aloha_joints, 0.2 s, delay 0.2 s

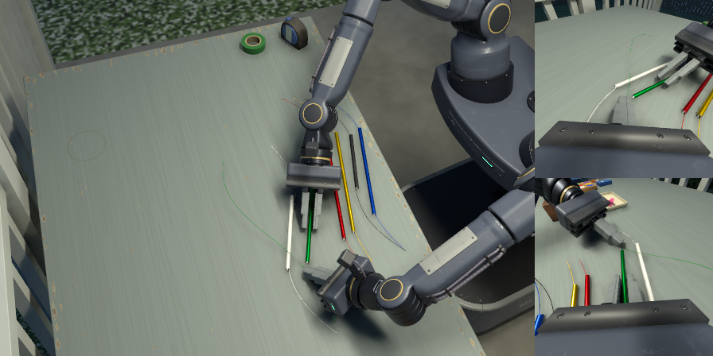R joints -6 58 9 78 61 19 71, 656 63 15, 45 71 -54, 84 -54 0, 12. L joints 14 62 3 51 42 60 77, 709 166 15, 35 -78 -53, -91 -41 0, 0. Torso joints 394. Camera 1057 714 1196, -25 -54 -80, -90 44 -2
[0.250, 1.082, 0.052, 0.893, 0.735, 1.039, 1.336, 0.00, -0.102, 1.013, 0.152, 1.370, 1.062, 0.340, 1.236, 0.11, 0.394]

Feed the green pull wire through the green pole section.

[0.249, 1.085, 0.049, 0.891, 0.731, 1.038, 1.338, 0.04, -0.103, 1.014, 0.150, 1.369, 1.061, 0.342, 1.239, 0.05, 0.394]
